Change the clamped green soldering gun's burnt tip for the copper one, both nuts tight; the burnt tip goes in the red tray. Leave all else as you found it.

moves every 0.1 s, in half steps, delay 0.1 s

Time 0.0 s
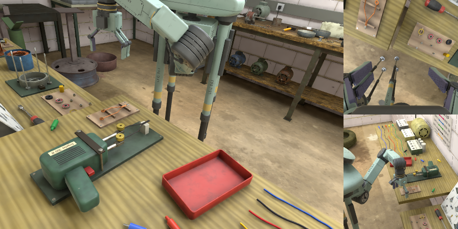C532 R454574461500600500405500531120e524547416

hold
R500494500
R500480500e500482500
R500464500e500464500
R500458502e500456500
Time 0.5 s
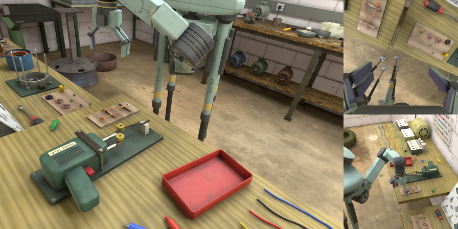C532 R454570461500600500405500531120e524543416

R500464500e500460500
R500474500e500472498
R500490500e500490498
hold
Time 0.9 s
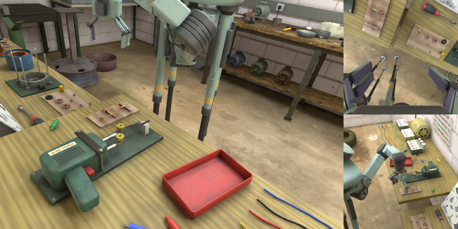C532 R454564462500600500405500531120e524537416

hold
hold
hold
R507504481500494500460
R513508461500488500460
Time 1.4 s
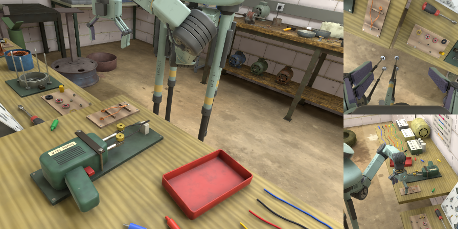C532 R454564461500600500405500531120e525538415

R519512438500480500460
R524514422500474500460
R527516414500472500460e571508505
R531518407500470500460e579494516
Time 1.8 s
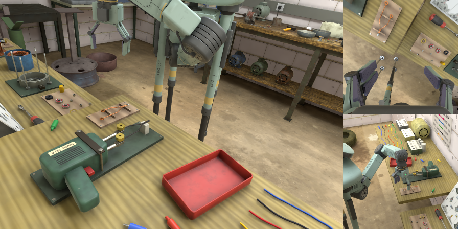C532 R458567446500600501401500515097e537542414

R531518405498470500460e567500515
R531518401498468500460
R531518405500470500460
R527516414500472500500
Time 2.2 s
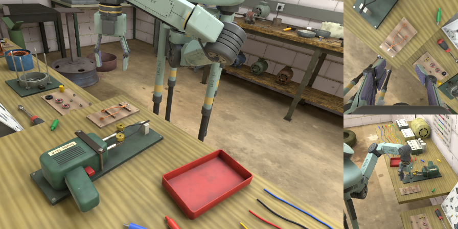C532 R465571426500600501400500491061e550544416

R522514426498476500500e529494512
R518512442498482498500e526476520
R510506471498490498500e515480515
R503502492498496500500
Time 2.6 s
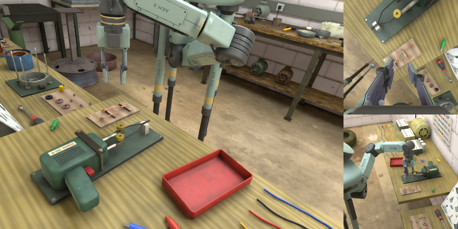C532 R470574411500600501403501475034e555542419

hold
R500498500
R500500498500502500500
R505502482500512500500
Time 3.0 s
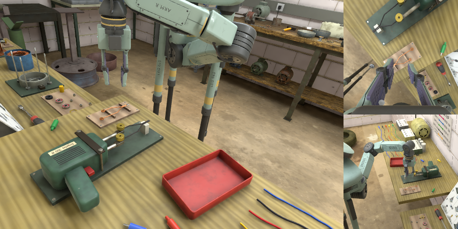C532 R470574410500600500403500475034e555542419

R511506461500524500500
R519512438500538500500e510514497
R526516422500548500500e514508503
R528520418500552500500e510514499
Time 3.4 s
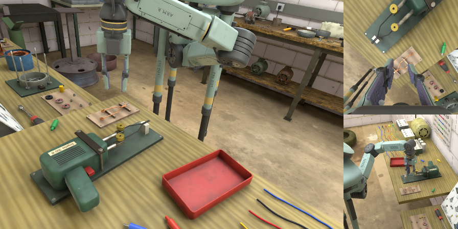C532 R473576400500600500400500497034e556545418

R524524422498550500500e508506501
R521526432498544500500e506506500
R516526449498536500500e502516494
R511530465498528500500
